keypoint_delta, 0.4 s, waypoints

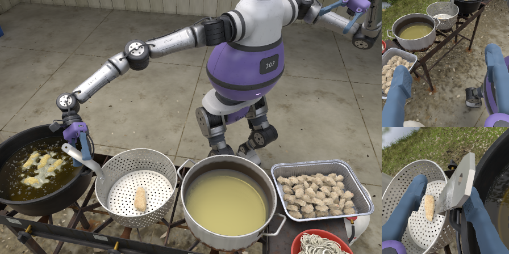R -378 766 616, 32 48 -82, -71 69 13, 50. L 523 459 1014, -79 42 -44, -56 -23 79, 100. Camera 960, 0 70 71, 100 0 0

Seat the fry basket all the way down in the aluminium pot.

R501499499470530507526474497 L500500500
